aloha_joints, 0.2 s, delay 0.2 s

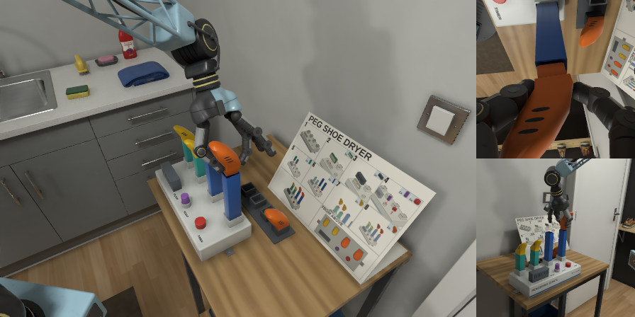R joints 19 16 -6 111 -25 64 46, 500 -327 293, -30 -31 -90, 55 -83 10, 34, tips 0 -31 175, 30 96 176, 0 26 179, -30 95 176. Torso joints 479. Base. Camera -33 -448 753, 75 15 -64, 17 -99 -3
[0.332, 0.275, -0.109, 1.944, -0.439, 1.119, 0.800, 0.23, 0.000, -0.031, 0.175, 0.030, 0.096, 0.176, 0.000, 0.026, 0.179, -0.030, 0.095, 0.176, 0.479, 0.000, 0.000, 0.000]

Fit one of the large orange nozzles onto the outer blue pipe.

[0.330, 0.278, -0.112, 1.947, -0.447, 1.109, 0.807, 0.13, 0.000, 0.010, 0.155, 0.030, 0.096, 0.176, 0.000, -0.035, 0.137, -0.030, 0.095, 0.177, 0.479, 0.000, 0.000, 0.000]
